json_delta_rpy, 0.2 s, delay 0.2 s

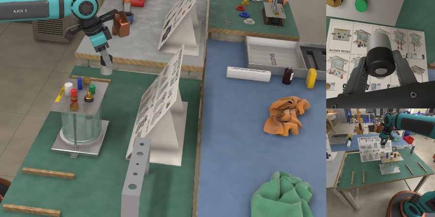R 569 63 1053, 36 2 -93, -7 100 0, 40. Camera 334 -1427 1841, 24 80 -54, 97 -24 7

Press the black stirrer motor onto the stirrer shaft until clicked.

{"arm": {"position": {"x": -18.3, "y": -17.2, "z": -10.8}, "rotation": {"roll": -0.1, "pitch": 0.1, "yaw": -0.9}, "grip": 0.27}}
